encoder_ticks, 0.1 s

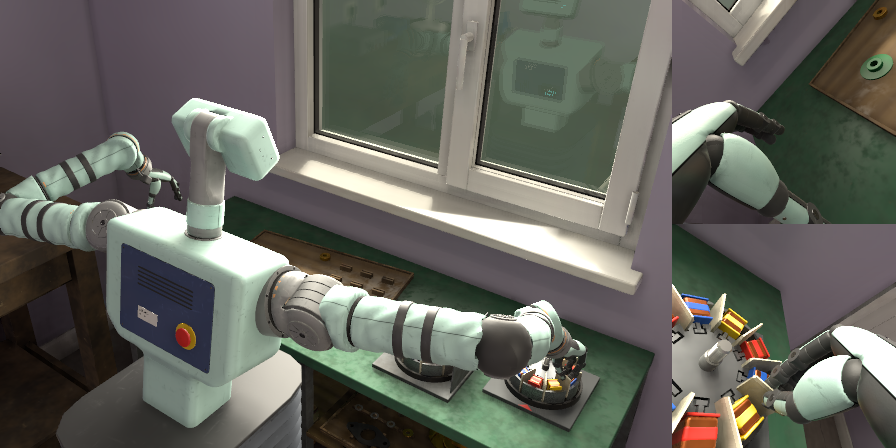R joints 25 100 -39 99 62 -46 87, 486 -565 841, 7 -3 -100, 83 -56 8, 0, tips 13 33 104, 19 44 105, 6 45 105. L joints -33 75 55 128 104 -82 43, 357 457 970, 0 0 -100, -100 0 0, 81, tips 13 10 103, 18 -89 104, 3 -90 105. Torso joints 191. Base. Camera -662 -787 1782, 72 50 -49, 58 -82 1
2330,3182,1602,3176,2757,1525,3037,0,13,33,104,19,44,105,6,45,105,1676,2900,2673,3506,3230,1112,2540,81,13,10,103,18,-89,104,3,-90,105,191,0,0,2048

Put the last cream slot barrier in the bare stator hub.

2327,3175,1601,3175,2746,1526,3043,0,16,47,99,17,35,101,5,40,103,1676,2900,2673,3506,3229,1112,2540,81,13,10,103,18,-89,104,3,-90,105,191,0,0,2048
